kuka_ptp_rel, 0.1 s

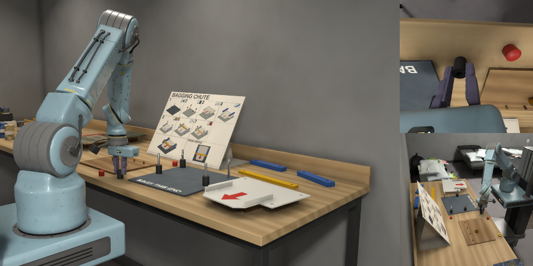R joints -22 43 22 110 -37 38 38, 442 301 29, 0 0 -100, -26 97 0, 20. Torso joints 487. Base. Camera -348 -861 379, 71 69 -16, 70 -71 1

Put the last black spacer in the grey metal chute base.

PTP_REL {A1 0.82, A2 -1.05, A3 0.65, A4 -0.18, A5 0.34, A6 1.44, A7 -1.38}
GRIP(0.0)
